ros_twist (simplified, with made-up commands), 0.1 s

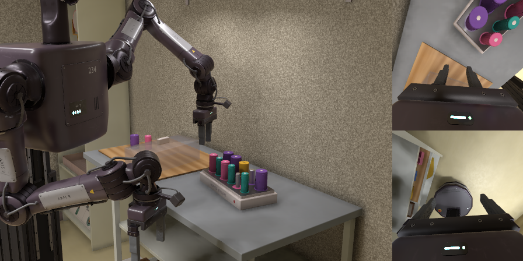R 376 -93 39, 0 0 -100, 0 -100 0, 110. L 242 562 131, 0 0 -100, -5 -100 0, 43. Base. Camera 917 -984 605, -40 88 -25, 91 42 0

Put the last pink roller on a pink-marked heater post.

right_twist: {linear: {x: 0.000, y: 0.000, z: 0.000}, angular: {x: 0.00, y: 0.00, z: 0.00}}
right_gripper: {position: 0.110}
left_twist: {linear: {x: -0.218, y: 0.116, z: -0.014}, angular: {x: 0.00, y: 0.00, z: 0.00}}
left_gripper: {position: 0.043}
cmd_vel: {linear: {x: 0.000, y: 0.000}, angular: {z: 0.00}}
